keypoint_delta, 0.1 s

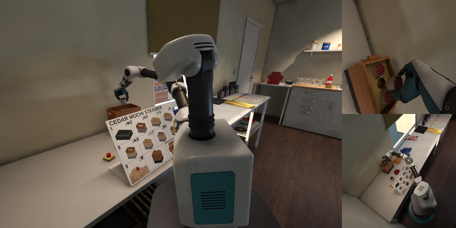R -334 273 1054, 7 94 33, -98 0 20, 27, tips 15 17 124, 15 73 125, 7 45 63, -10 42 56, -22 41 51. Base. Camera 1399, 0 34 94, 100 -1 0

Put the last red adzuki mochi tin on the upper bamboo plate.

R497521506487500502517500497t500513498i501487497m500500500r500499501l500500500 B500500500
